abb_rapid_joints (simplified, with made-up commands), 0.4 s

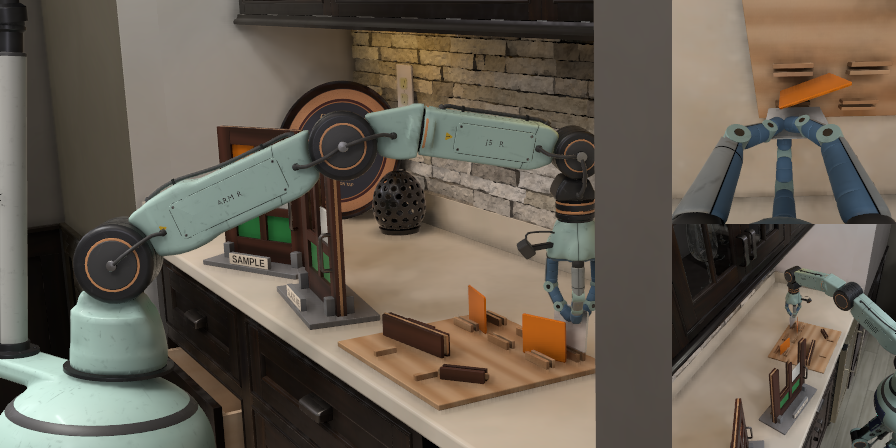R joints 49 55 41 6 79 -84, 439 -511 85, 0 1 -100, 83 56 0, 2, tips 0 -8 146, 7 4 146, -10 6 147. Torso joints 283. Base. Camera -1045 -1320 615, 74 64 -22, 65 -76 -5
MoveAbsJ [49.1,55.4,40.9,5.8,79.2,-84.1], v10, fine, tool0;
g_MoveTo 2.4;
Set_thumb [0.0,-7.8,146.5];
Set_index [7.5,3.7,146.2];
Set_middle [-9.6,6.1,147.3];
Set_torso [282.5];
Set_base [0.0,0.0,0.0];

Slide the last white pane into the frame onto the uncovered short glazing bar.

MoveAbsJ [49.3,55.1,37.8,5.8,82.8,-84.0], v60, fine, tool0;
g_MoveTo 0.0;
Set_thumb [0.0,-4.0,144.9];
Set_index [2.5,2.2,144.2];
Set_middle [-2.1,1.3,143.6];
Set_base [-0.1,0.2,0.0];
